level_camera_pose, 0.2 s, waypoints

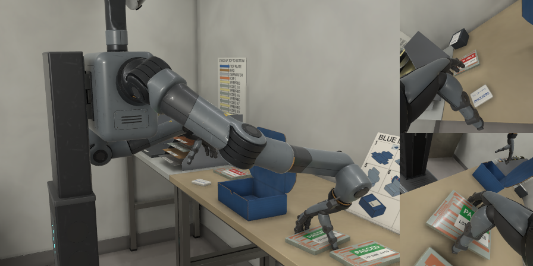R 334 534 1171, 1 100 0, -59 1 81, 96, tips 16 -14 121, 30 110 119, 6 114 118, -19 114 117. L 1 435 1759, 0 100 0, -70 0 -71, 96, tips 17 27 115, 31 -119 115, 6 -120 116, -19 -120 113. Base. Camera 1344, 0 18 98, 100 2 0
R583634543501600500441501581096t500500500i500500500m500500500r500500500 L500609690500600500430500429096t500500500i500500500m500500500r500500500 B500500500

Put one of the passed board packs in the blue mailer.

R583634543500600501441499581092t502523503i499486505m500490505r501493504 Li500499500
